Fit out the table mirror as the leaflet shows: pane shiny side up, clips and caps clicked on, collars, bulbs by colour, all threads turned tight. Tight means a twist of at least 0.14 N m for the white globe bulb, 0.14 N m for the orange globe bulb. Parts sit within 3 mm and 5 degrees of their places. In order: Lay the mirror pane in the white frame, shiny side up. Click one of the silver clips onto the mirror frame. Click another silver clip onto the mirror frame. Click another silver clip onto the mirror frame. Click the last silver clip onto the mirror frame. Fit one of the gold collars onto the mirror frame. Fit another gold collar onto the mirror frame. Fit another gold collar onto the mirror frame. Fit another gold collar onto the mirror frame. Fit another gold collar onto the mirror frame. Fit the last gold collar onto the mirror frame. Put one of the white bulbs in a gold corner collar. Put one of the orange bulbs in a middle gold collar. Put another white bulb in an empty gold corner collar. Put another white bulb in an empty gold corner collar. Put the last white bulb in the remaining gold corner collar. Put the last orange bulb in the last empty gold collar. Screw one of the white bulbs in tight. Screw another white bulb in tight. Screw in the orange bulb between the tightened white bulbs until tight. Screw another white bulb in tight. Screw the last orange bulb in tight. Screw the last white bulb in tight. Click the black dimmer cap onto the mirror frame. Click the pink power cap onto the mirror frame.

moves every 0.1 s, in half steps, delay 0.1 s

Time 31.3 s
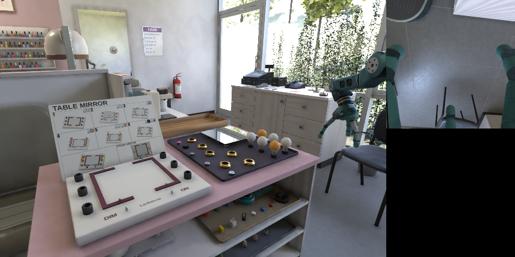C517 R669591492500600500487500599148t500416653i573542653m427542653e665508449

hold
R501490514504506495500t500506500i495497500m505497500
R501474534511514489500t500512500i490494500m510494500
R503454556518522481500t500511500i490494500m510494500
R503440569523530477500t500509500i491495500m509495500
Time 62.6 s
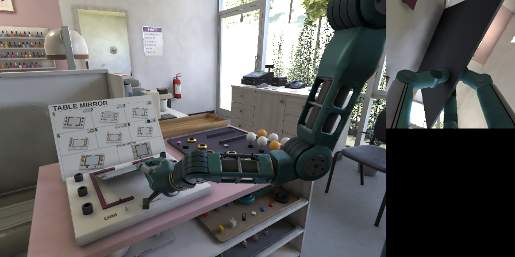C517 R460581410429504570500400507000t500489646i505503651m495503651e567559375

R498512499486500481500
R499514497484498480500
R499516497483498479500
R500514500483498479500
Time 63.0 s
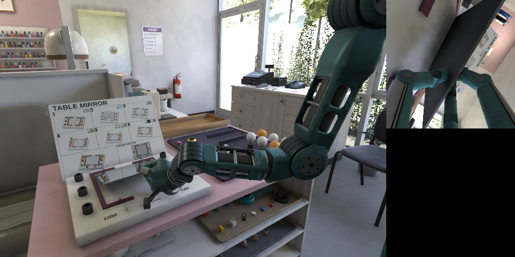C517 R460584409429518568489402515000t500488646i505503651m495503651e565558375

R499512502483500479500t500518489
R499510502483500479500
R498510503483500479500
R497510505483500479500t500520487
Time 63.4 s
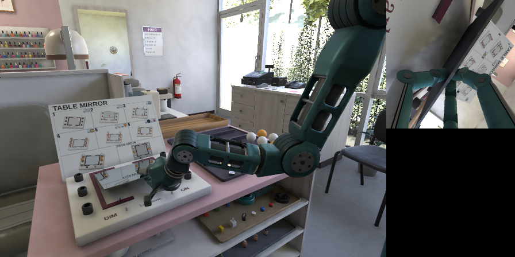C517 R460587409433538564474408528000t500486648i505503651m495503651e559556376

R497512505483500479500
R496512507482500476500
R494512508482500476500
R494510508483502479500
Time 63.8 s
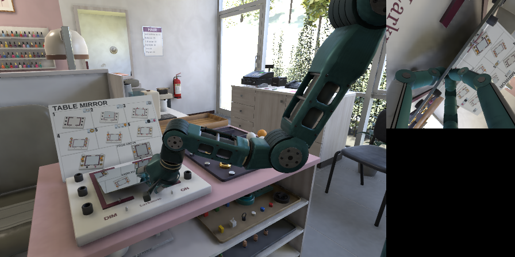C517 R460589408440554559461416538002t500483650i505503651m495503651e553554378

R494510508485502483500
R494510508490500486500t500525484
R496508509492500490500
R496508509
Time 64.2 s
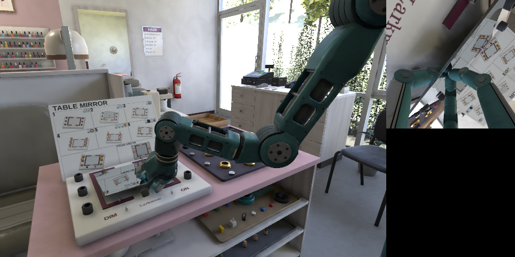C517 R460590408444562555456421543004t500481651i505503651m495503651e549552379

hold
hold
R497508508494502491500t500524486i468482471m531482471
R497508508491502489500t500513494i486492488m514492488
R498506506489502488500t500498500i509505499m491505499
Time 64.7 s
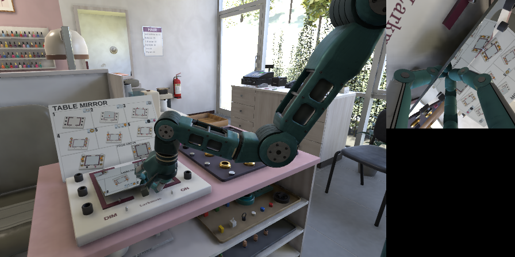C517 R460590408445563554455423545004t500480651i505503651m495503651e547551380

R499506504489502488500t500494502i518510502m482510502
R499502502491500489500t500493502i517510503
R501498498t500494502i514508503
R506498492498500496500t500497500i505503501
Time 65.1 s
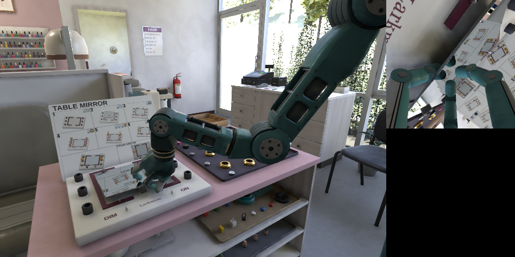C517 R459591409449569551451428549028t500474653i518510652m482510652e545550381

R510500488
R510500485
R511500483t500501500
R511500483
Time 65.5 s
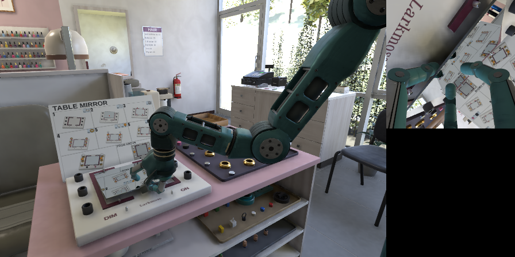C517 R461591406450571550450429550038t500471653i523513653m478513653e546551380

R510500485
R510500485t500501500
R511498483
R510490485t500502500
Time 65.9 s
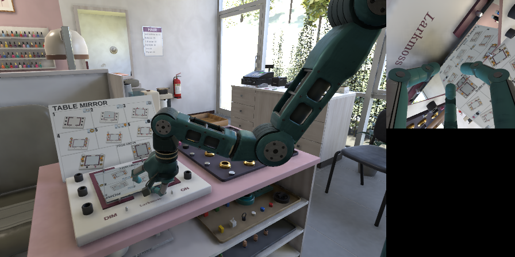C517 R463591404450571550450429550037t500472653i523513653m478513653e547551379

R509480487
R508472488
R507470490
R504478493
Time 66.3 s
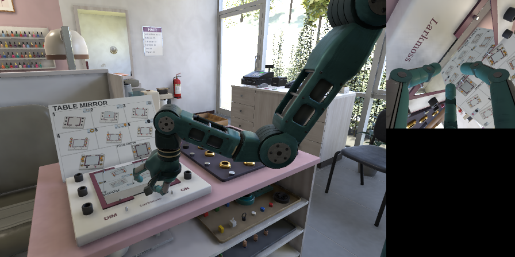C517 R465586400450571550450429550036t500474653i523513653m478513653e548552377

hold
hold
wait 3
R500502500
hold
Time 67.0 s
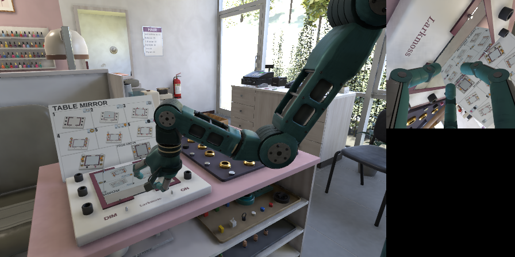C517 R466585400450571550450429550036t500474653i523513653m478513653e548552377

hold
hold
R503498495501488503500t500495500i504502500m495503500
R509494487501474506500t500490500i508505500m491505500
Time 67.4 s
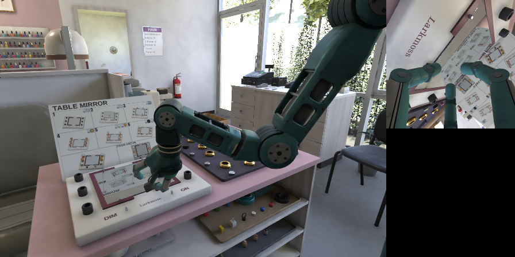C517 R465585399448570549449429548038t500473653i524514653m477513653e549552377

R515490481502458508500
R520488477502450508500
R521490476503446509500i502501500
R519490474503444509500
